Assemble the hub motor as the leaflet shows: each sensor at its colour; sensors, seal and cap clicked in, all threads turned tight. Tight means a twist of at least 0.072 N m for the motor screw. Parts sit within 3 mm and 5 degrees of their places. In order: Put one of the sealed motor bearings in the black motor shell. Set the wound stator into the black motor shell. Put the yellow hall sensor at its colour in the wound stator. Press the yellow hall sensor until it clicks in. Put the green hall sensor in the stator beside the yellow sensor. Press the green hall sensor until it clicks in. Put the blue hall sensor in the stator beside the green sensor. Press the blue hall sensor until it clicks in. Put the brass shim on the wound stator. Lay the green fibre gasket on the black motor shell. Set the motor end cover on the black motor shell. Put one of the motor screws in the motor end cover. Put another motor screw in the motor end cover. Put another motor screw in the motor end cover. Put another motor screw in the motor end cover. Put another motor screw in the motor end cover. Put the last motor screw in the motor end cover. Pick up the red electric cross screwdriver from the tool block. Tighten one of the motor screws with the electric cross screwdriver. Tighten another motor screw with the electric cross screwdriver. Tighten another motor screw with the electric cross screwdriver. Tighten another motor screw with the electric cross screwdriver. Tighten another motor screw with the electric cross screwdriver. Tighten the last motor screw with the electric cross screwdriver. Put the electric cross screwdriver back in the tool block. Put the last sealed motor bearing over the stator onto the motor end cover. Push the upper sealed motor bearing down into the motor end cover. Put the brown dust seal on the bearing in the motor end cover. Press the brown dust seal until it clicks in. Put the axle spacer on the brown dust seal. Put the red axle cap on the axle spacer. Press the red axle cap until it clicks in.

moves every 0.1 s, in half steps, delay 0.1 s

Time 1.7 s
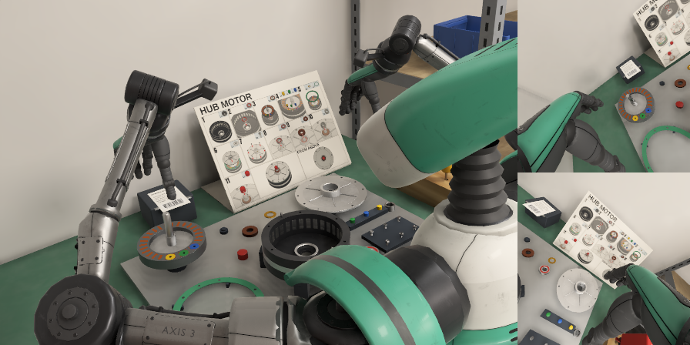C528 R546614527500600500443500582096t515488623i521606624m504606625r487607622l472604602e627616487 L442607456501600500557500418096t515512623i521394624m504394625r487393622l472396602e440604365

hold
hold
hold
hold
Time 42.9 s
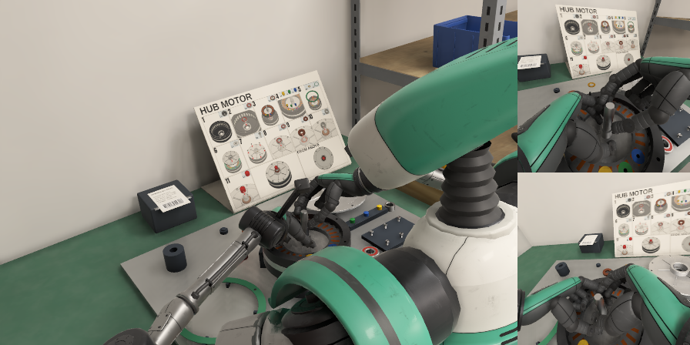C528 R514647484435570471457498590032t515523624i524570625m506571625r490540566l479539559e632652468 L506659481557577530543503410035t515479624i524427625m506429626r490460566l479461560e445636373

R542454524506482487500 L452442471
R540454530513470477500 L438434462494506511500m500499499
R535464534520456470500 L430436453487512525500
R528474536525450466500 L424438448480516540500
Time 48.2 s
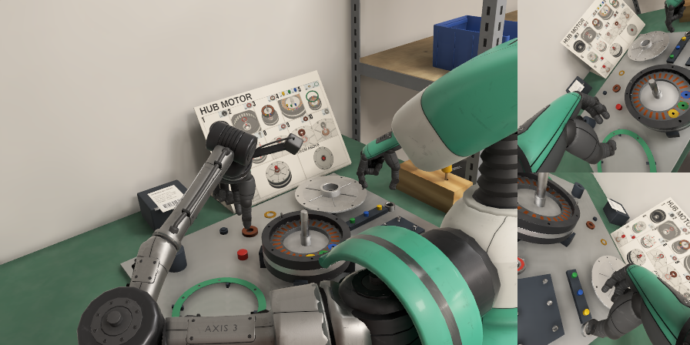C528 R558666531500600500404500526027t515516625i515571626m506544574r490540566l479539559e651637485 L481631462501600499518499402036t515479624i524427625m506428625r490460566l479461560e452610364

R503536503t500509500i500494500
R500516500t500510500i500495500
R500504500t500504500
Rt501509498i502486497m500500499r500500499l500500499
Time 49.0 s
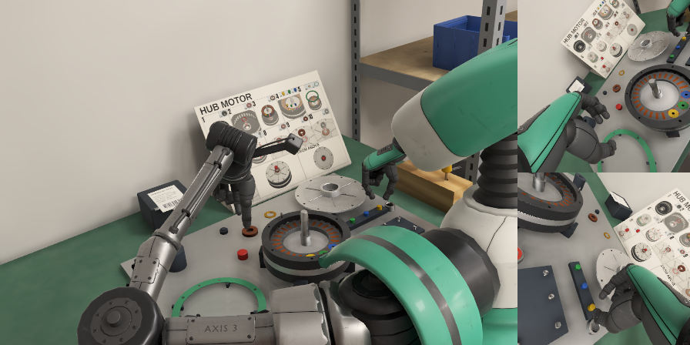C528 R558671531500600500404500526000t516536622i517554623m507544573r490540565l479539559e652638484 L481631462501600499518499402036t515479624i524427625m506428625r490460566l479461560e452610364

R504534498l500500501
R503528500i498510503r500500501l500500501
R500514500
R500504500
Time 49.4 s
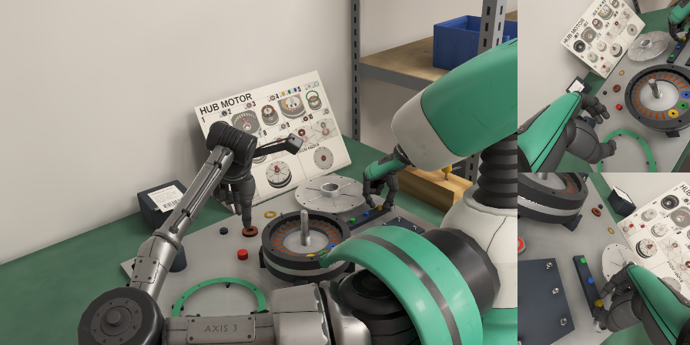C528 R559676531500600500404500526008t515530624i516562625m506544574r490541566l479539560e653639483 L481631462500600499518499402036t515479624i524427625m506428625r490460566l479461560e452610364

hold
Ri499502500
Rt500502500i500498500
Rt500504500i500496500
R500500500501500498500
Rt500504500i501495500
Rt500503500i501495500
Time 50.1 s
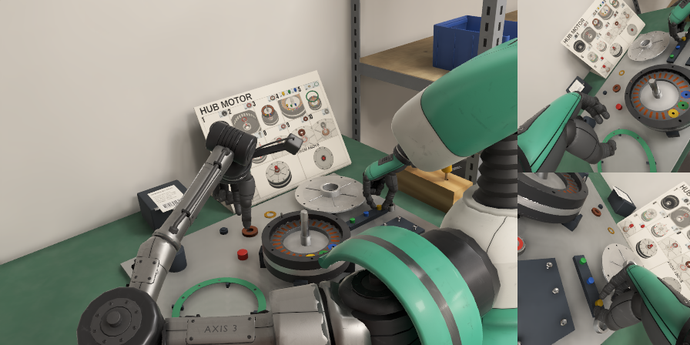C528 R558676531500600501404500526003t515533624i516560626m506544574r490541566l479539560e653639483 L481632462501600499518499402036t515479624i524427625m506428625r490460566l479461560e452610364

Rt499499500i500497500
Rt500503499i500495498l500500499
Rt501508497i501492496m500500497r500500497l501500497
Rt502512496i502490496
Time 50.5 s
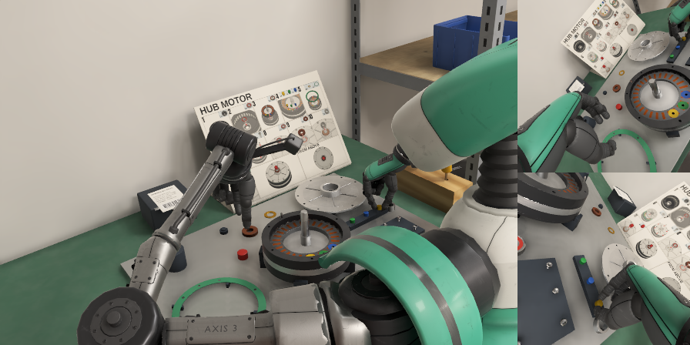C528 R558676531500600501404500526002t515533624i516557625m506544574r490541566l478539559e653639483 L481632462501600499518499402036t515479624i524427625m506428625r490460566l479461560e452610364

Rm501500497r500500497l501501497
Rm501500497r500500497l501500497
Rm500500497l500500498
Rt501510497m500500497r500500497l500500498
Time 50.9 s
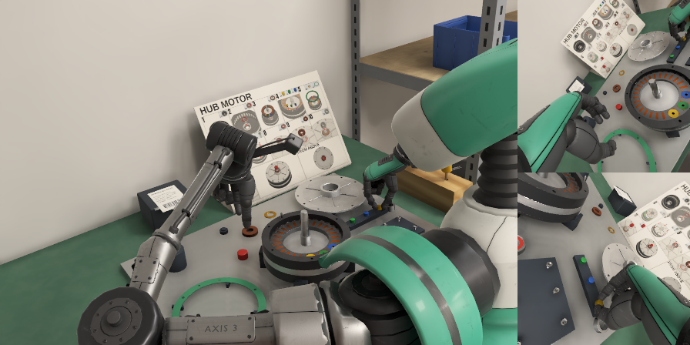C528 R559676531500600501404500526001t515535624i516557625m507544570r490540562l479539555e653639483 L481631462500600499518499402036t515479624i524427625m506428625r490460566l479461560e452610364

hold
R500496500m500500497r500500497l500501498
R500490500
R500484500
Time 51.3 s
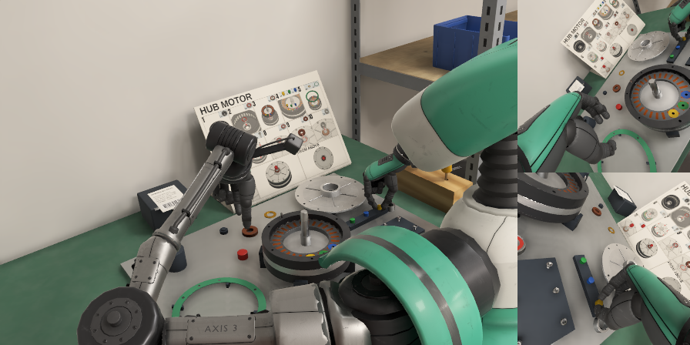C528 R559675531500600501404500526001t515535624i516557625m506544566r491540558l479540553e653639483 L481632462501600499518499402036t515479624i524427625m506428625r490460566l479461560e452610364

R500478500t502510497m500500497r499501498l500501498
R498468499
R497456495
R487442481498498499500m500501499r500502499
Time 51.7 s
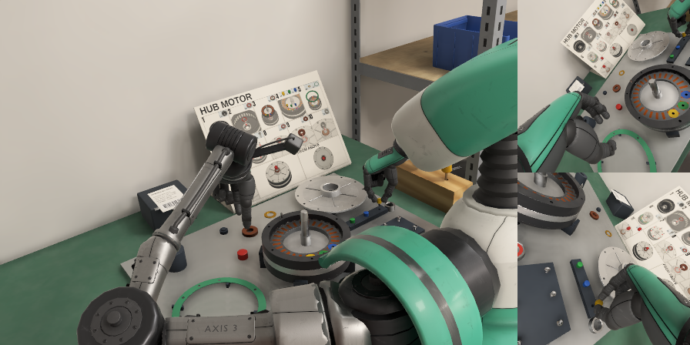C528 R558669531500600501404500526001t515535624i516557625m507544563r490541556l478541551e652638484 L481631462500600499518499402036t515479624i524427625m506428625r490460566l479461560e452610364

R474430463498494499500
R456432440500488500500
R444442423500484500500
R439454414500482500500
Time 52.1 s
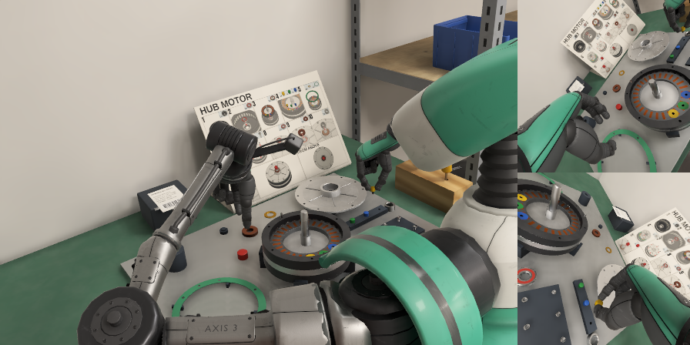C528 R550655519501600500402500519001t515535624i516557625m507545563r490543556l478541551e646637487 L481631462500600499518499402036t515479624i524427625m506428625r490460566l479461560e452610364

R436462411500482500500
R434470410500480500500
R433474409499480502500
R432480406499480502500e430504515
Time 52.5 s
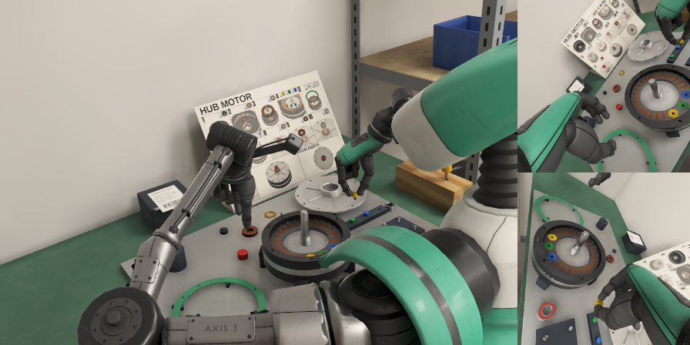C528 R534647497500600501400500503001t515535624i516557625m507545563r490543556l478541551e633639491 L481632462500600499518499402036t515479624i524427625m506428625r490460566l479461560e452610364

R432488406498480499500e427502513
R432494406500482500500
R433498409499484502500
R438508415499488502500
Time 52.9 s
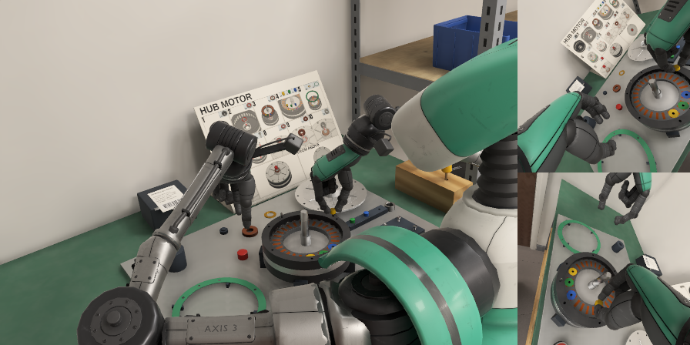C528 R521646479501600501400501491001t515535624i516557625m507545563r490543556l478541551e617640493 L481631462500600499518499402036t515479624i524427625m506428625r490460566l479461560e452610364

R446516427499492502500
R462526445
R477534465
R490534484
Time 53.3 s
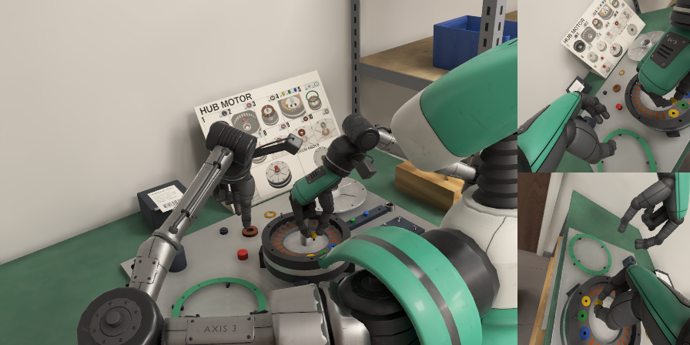C528 R512652467501600500401501487001t515535624i516557625m507545563r490543556l478541551e608643491 L481632462501600499518499402036t515479624i524427625m506428625r490460566l479461560e452610364

R498524496500500500500
R502514501
R500508500
R500504500
